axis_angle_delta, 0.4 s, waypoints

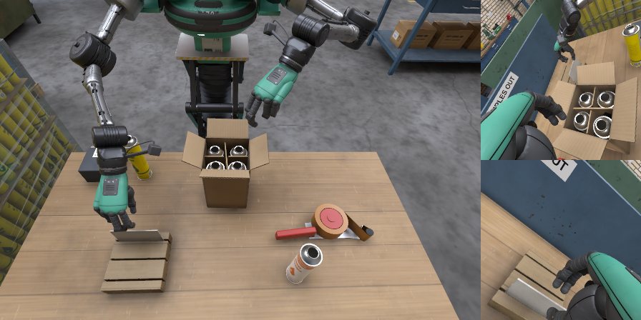R 663 -194 178, 6 0 -100, 100 1 6, 26, tips 15 26 125, 24 67 125, 7 67 125, -10 41 66, -21 39 60. L 455 157 356, 0 -1 -100, -66 75 0, 57, tips 15 -11 125, 24 -83 126, 6 -83 125, -10 -40 66, -22 -39 60. Base. Camera 946 72 784, -62 4 -78, 2 100 3

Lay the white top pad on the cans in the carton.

right position: 0.7 -0.6 -1.0; rotation: -0.11 -0.29 -0.95 1.6; gripper: 2.6; thumb: 0.0 0.0 0.0; index: 0.0 0.0 0.1; middle: 0.0 0.0 0.0; ring: 0.0 0.0 0.0; little: 0.0 0.0 0.0
left position: 0.0 0.0 0.0; gripper: 5.7; thumb: 0.0 0.1 0.0; index: 0.0 0.0 0.0; middle: 0.0 -0.1 0.0; ring: 0.0 -0.1 0.0; little: 0.0 0.0 0.0
base: 0.0 0.0 0.0
